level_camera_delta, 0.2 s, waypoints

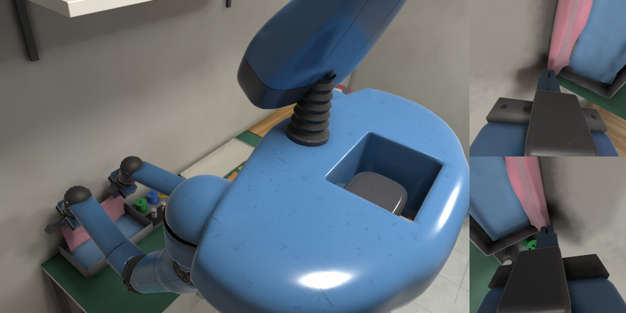R -375 970 1020, -41 85 33, -67 -52 52, 2. L -498 969 862, -41 85 32, 67 52 -53, 3. Base. Camera 1113, 4 60 80, 100 -7 0

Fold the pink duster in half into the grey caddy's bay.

R501505498500500500498 L501505498500500500503 B500500500
